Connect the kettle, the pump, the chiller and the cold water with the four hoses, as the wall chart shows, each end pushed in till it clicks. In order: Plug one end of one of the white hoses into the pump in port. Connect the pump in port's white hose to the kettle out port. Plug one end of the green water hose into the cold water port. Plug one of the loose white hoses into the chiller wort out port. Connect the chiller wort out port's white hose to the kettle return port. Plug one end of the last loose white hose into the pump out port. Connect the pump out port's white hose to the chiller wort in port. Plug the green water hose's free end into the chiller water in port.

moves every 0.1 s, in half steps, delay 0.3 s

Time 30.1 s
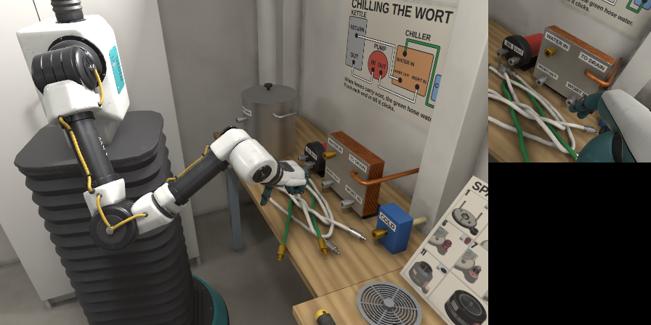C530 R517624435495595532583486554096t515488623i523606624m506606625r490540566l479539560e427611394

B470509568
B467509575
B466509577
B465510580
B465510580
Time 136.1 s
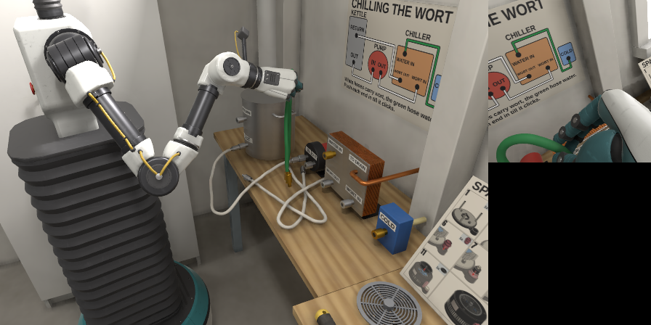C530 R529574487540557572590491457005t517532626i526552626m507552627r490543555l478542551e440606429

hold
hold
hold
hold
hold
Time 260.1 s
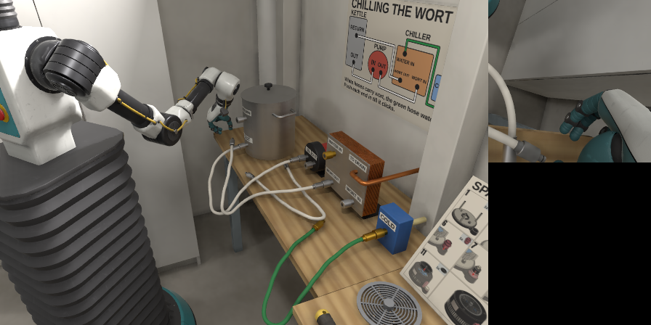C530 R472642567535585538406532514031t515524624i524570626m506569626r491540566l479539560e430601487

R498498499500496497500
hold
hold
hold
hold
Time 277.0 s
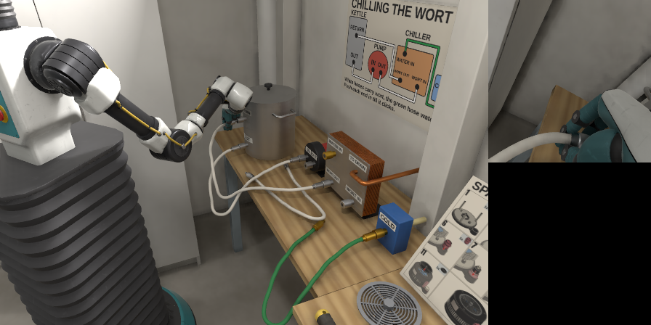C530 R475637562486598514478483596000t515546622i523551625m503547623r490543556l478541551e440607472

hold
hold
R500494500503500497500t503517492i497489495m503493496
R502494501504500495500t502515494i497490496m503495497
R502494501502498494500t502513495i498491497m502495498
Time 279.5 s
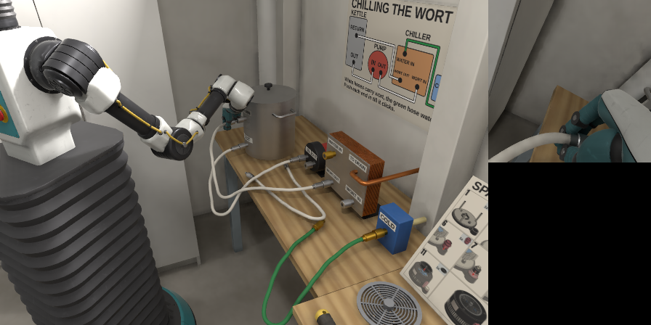C530 R475636562483598512478485596000t517545623i525551625m507546622r490543556l478541551e441606473

hold
R496496499
R490496496500502500500
R489502498503502497500
R489506501504502493500t501519491i496488495m498494497
R492504501t500515494i496490496m498496498
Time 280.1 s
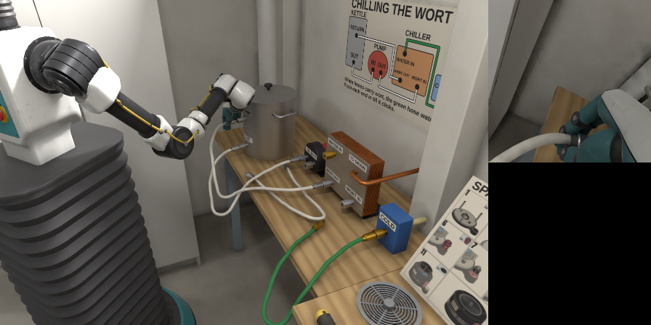C530 R474636561483598512479485597000t517545623i525551625m507546623r490543556l478541551e441606473

Rt500517492i496489495m498494497
Rt501520491i495487495m499493496
Rt502523489i496486494m500491495
hold
Ri495486493
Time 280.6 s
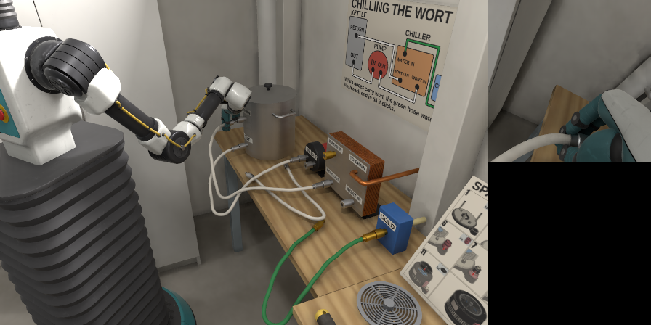C530 R474637562486598514479484596000t517545623i524551626m505547623r490543556l478541551e439608472

hold
Ri495488494
Ri499485493
R497500500t503520491i499486494m501493496
R499500502t501517492i497489495m501494496
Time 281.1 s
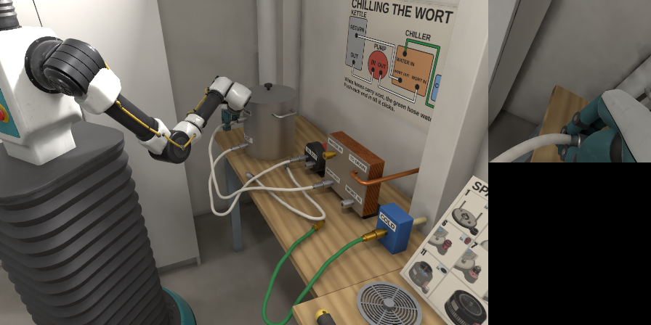C530 R474637562486598514479483596000t516545622i521552626m504547623r490544556l478541551e439608472

R503500503499498502500t501515493i497490496m501495497
R505498504t501513495i497491497m500496498
R505498504t500512495
R503500505501500498500i497491496m499497498
R502500504502500494500t500512495i498491496
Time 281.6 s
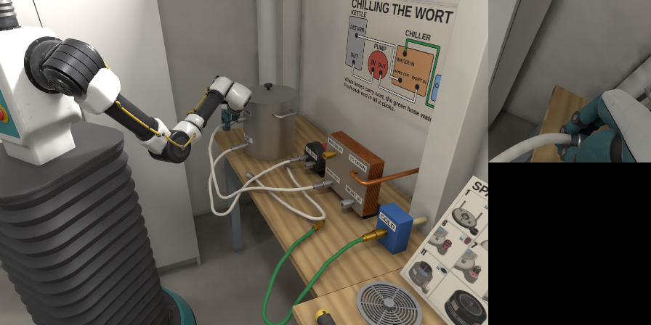C530 R474637562486598514479484596000t517545623i525551626m506547623r490543556l478541550e439607472

R500498503504500493500t500511496m500497499
R500498503502502494500
R500496503502502494500m500497499
R500496503504502493500t500510496i497492497
R500496503504500493500
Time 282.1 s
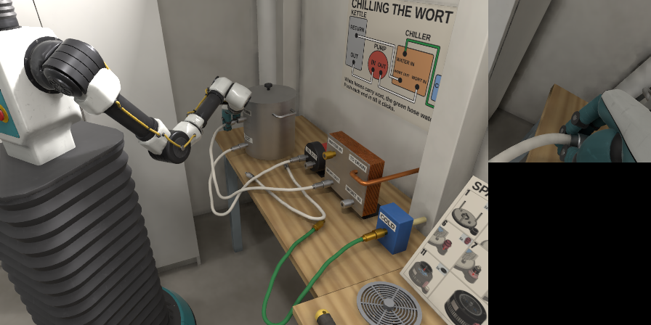C530 R475638562490598516478482596000t517544623i524551625m506547623r490543556l478541551e438608471

R500496503504500493500
R500494503504502493500
R500494503504502493500
hold
hold
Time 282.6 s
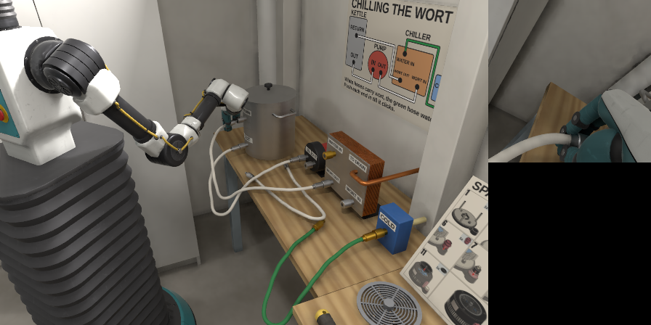C530 R475638562496598519478481596000t517544623i524551626m506547623r490543556l478541551e436610470

R499494502501500498500i498492497
R497494500
hold
R494494500
hold
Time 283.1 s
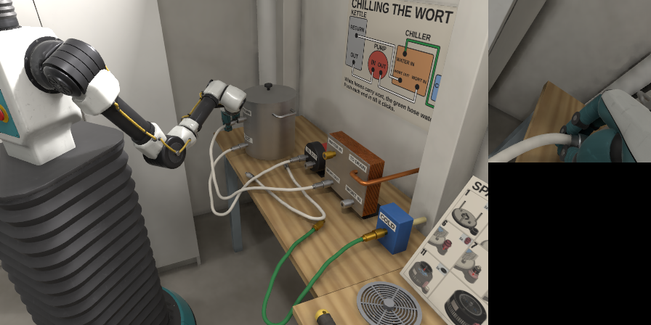C530 R475638562499598520479480596000t517544623i524551626m506547623r490543556l478541551e435610469

hold
hold
R497494500499500502500t500507497i498493497m500498499
R499492502499500504500t500506498i498494497m500499499
R499492502499500504500t499504499i498495498
R502494501m501500500
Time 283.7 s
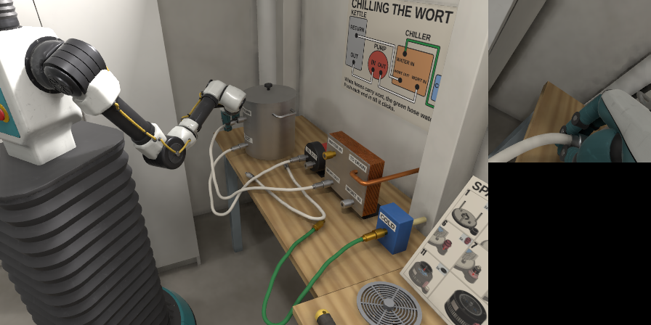C530 R475638562499598520479480596000t517544623i524551626m506547623r490543556l478541551e435610469

R502494501t499503499
R502494501500500497500i499496498l500500501
R500494500501502496500m499500500r500499501
R500494500502502494500
R500496500502500494500t499503499i499496499l501500501
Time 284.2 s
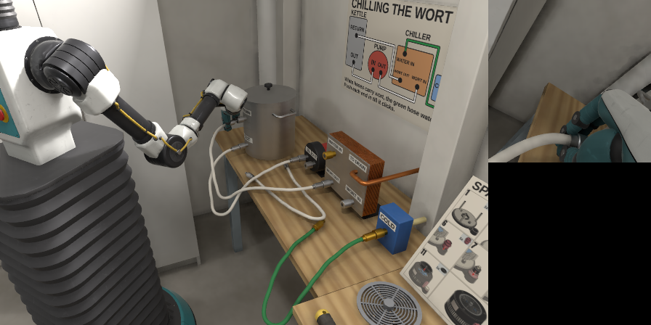C530 R475638563496598519479480596000t517543623i524551626m507547623r490543556l478541551e436610470

R502494501502500494500r500500501
R502494501l501500501
R502494501501502496500
hold
hold
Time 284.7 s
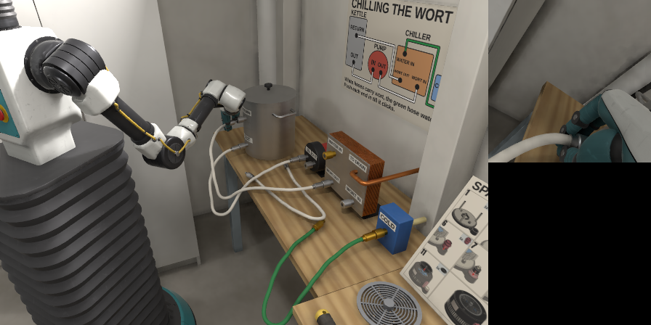C530 R475638563500598521479479596000t517543623i524552626m506548624r490542558l479541552e434611469

R502494501500500500500t499504499i499495498l500499501
R502494501500500503500t499508498i498494498m500498499l500499500
R502494501498498506500t499508497r500500499l500500499
R502492501496498505500r500500498
R502492501496498505500i498493497l500501499
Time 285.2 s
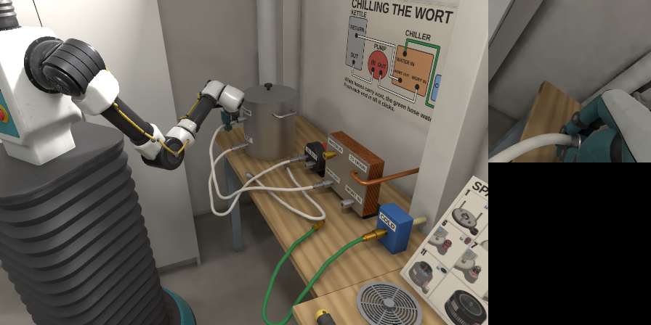C530 R475638563500598521480479596000t517543623i524551626m506548624r490542558l479541553e434611469

R502492501499500504500r499501499l500501499
R502492501499500504500
R502494501496498505500
R503494503496498505500r500500499
R503492503497500503500
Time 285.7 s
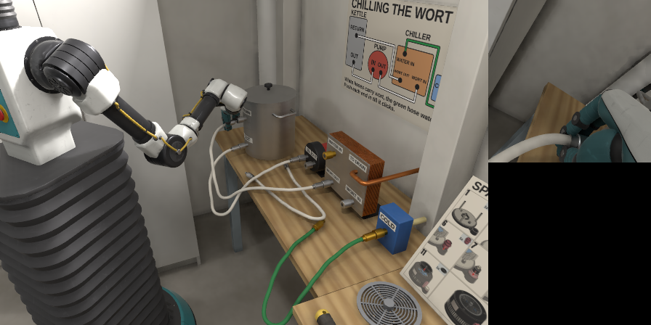C530 R475637562495598519480480596000t517543623i524551625m506547623r490543556l478542551e436610470

R502492501499500502500
hold
hold
R503496500497494503500t499507498i499494498
R504498498496490505500
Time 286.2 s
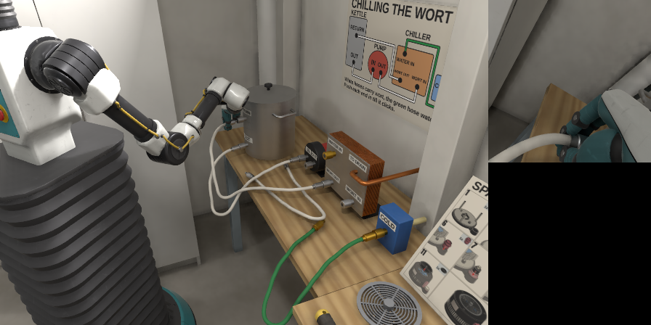C530 R475637563492598517479482596000t517543623i524551625m506547623r490543556l478542551e438608471

R503498500500490500500t499506498i499495498m500499500
R503500500504496493500
R502500501505504491500
R499500504502510494500
R498498506501512498500
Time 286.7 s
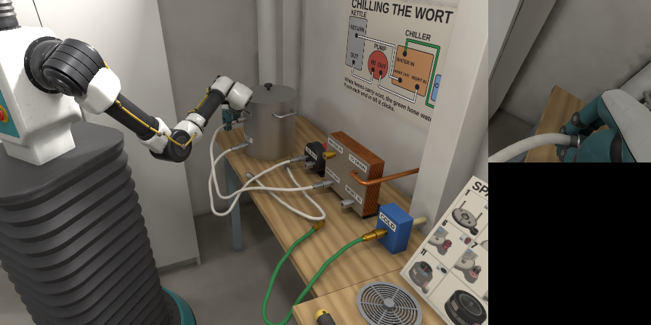C530 R476637562492598517474482595000t517543623i525551626m506547624r490543556l478542551e439607472

R498496506497514503500t499506498
R498494506496512507500
R499492504494508510500
R500492503492502512500
R502492501495496512500
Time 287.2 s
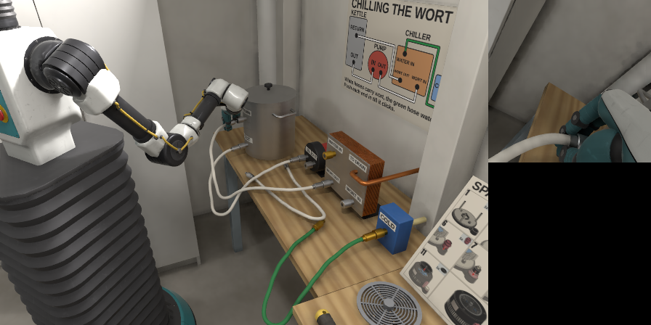C530 R475637563494598518483481597000t517543623i524551625m506547624r490543556l478542551e436609471

R504492498495490509500
R505494497496488507500
R505496497499488502500
R504498498503488497500
R504500498504492493500
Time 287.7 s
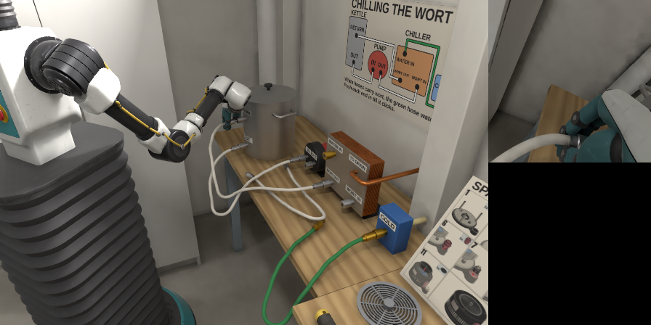C530 R475636563485598513481484597000t517543623i524551625m506547624r490543555l478542551e440606473

R503500500505498491500
R500498503502506494500
R499498504500510497500
hold
hold
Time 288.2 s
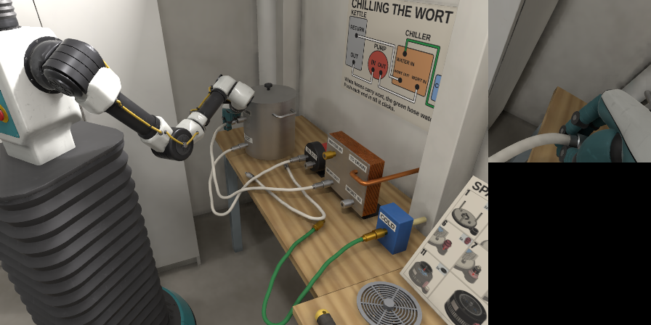C530 R475637562488598515475482595000t517543623i524551625m506547624r490543556l478542551e440607472

hold
R502496501t500513495i497492497m500496498r500500501l501499501
R503496503t502524489i496487494m499491494r500500502
Rt503529484i495484492m499489492r500500501
Rl500501500
R505496504t502528485i494485493m498490494r500501499
hold
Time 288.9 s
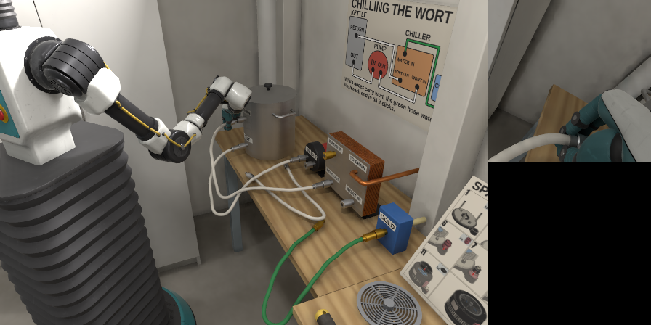C530 R475637562489598515478483596000t517544623i525550625m507546623r490542556l478541551e439607472

hold
hold
R506496505
R509496505
hold
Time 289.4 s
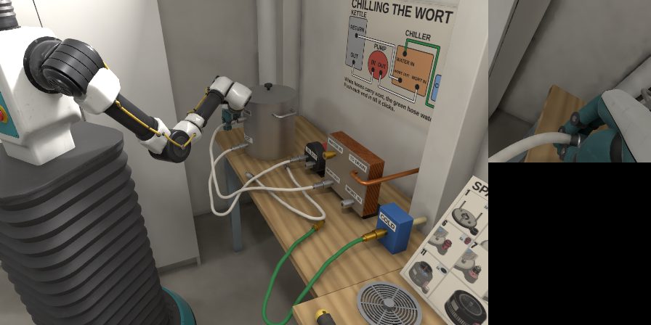C530 R475637562489598516478482596000t517545622i526549625m506546622r490543556l478542551e439607472

R510496506
hold
R512496508
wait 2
R515496508t502528485
Rt502529484m498489494
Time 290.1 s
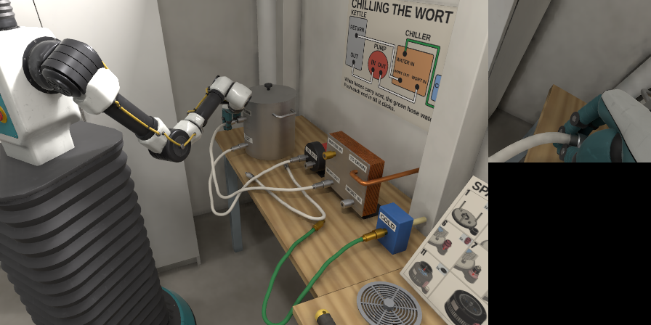C530 R475637563489598516478482596000t518545622i526549625m506546622r490543556l478542551e439607472

R516496509i493485492m498489493
R518496510
R519496511
R521496510i494483492
R522496511
hold
R522496511
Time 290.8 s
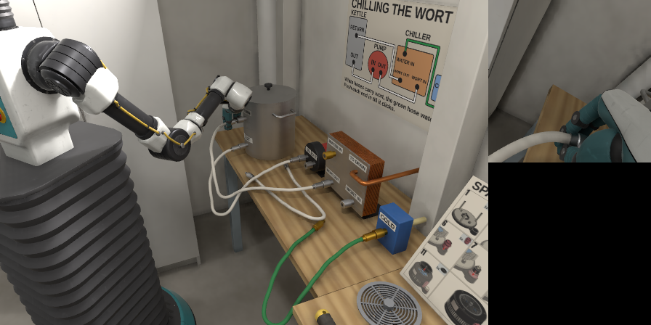C530 R476637563490598516478482596000t517545622i525550625m506545622r490543555l478542551e440606473

hold
hold
R516496509
R510498506
R505498504
R500498500
